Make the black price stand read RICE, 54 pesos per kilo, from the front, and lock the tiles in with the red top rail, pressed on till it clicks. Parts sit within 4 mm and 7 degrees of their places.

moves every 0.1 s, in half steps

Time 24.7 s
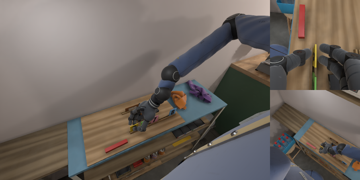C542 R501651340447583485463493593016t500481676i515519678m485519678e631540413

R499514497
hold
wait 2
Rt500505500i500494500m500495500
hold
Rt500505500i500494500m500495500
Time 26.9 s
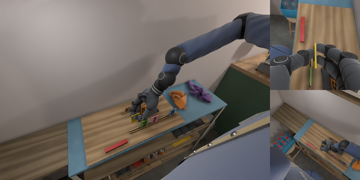C542 R503630343447583484462493592000t500489676i515509678m485510678e641542411

R526464536500498500500e575542471
R544454562500494500500
R555452580500494500500
R559458581500494500500
R557464581500492500500
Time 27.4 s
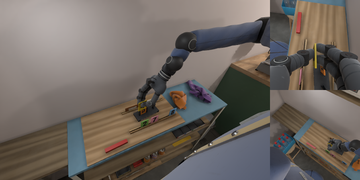C542 R515619359447583482458493591000t500489676i515509678m485510678e663541404

R556470578501492498500
R548478571e565470471
R539486558500496500500e553476474
R527494539500498500500e536486481
R518502523
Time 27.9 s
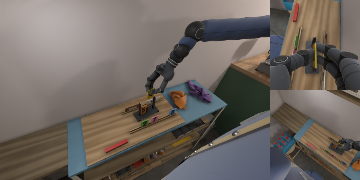C542 R526615375448583480454493589000t500489676i515509678m485510678e678534397

R508506509
R500508500
hold
R499502497
hold
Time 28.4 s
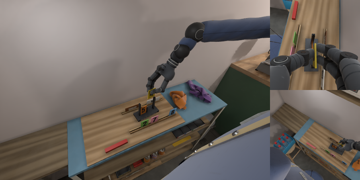C542 R528617378449583480454493589000t500489676i515509678m485510678e679535396

hold
R499498496
hold
hold
R496504499499502497500
R496510501498504495500
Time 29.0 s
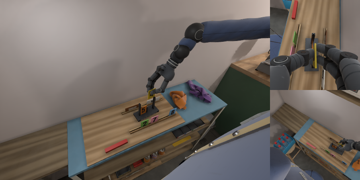C542 R528618378449584480455495589000t500489676i515509678m485510678e679535396

R496510499
R496506499501502498500
R499504497
R499506497
R499508497
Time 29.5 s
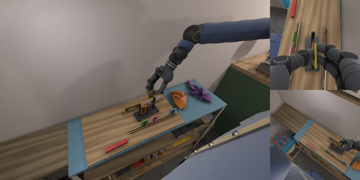C542 R528620378450584480456495590000t500489676i515509678m485510678e678536397

R499508497
hold
R499500497
hold
hold
R501514498
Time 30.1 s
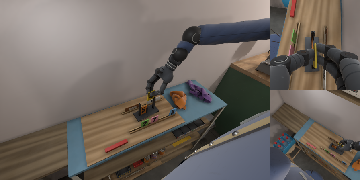C542 R528622378450584480456495590000t500489676i515509678m485510678e677537397

R501532498
R501548496499500502500
R501554496e510524491
R503552499
R500544500
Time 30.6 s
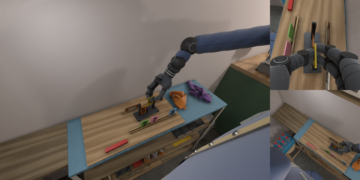C542 R528635378449584480456495590000t500489676i515509678m485510678e678543396

R499542496
R499542496
R499544497
R499546497
R499538497
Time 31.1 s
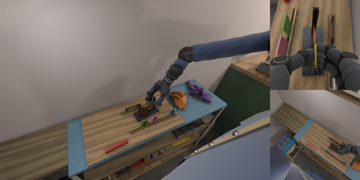C542 R528647378449584479456495590000t500489676i515509678m485510678e677549395

R499526497e501508498
R499512497
hold
hold
hold
Rt500511495i500490496m500491496
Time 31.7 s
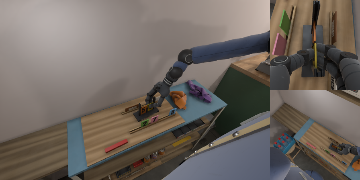C542 R528649378449584480456495590000t500489676i515509678m485510678e676550395

R501500496t500499500i500499500m500499500
Rt500498500i500501500m500501500
R499500497t500498500i500503500m500503500
Rt500497500i500504500m500504500
Rt500493500i500510500m500508500
